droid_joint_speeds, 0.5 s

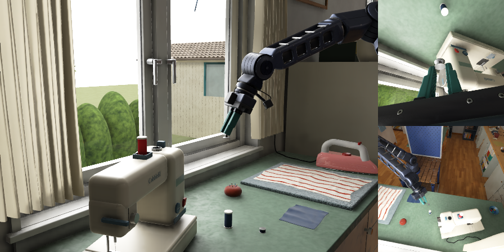R joints 30 41 79 109 -49 42 13, 761 282 306, 26 38 -89, -83 56 0, 19. Camera 134 1222 513, 63 -76 -17, -77 -64 0

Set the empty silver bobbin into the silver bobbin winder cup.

[-0.46, 0.29, 0.02, -0.59, 0.03, 0.40, -0.53, 1.00]
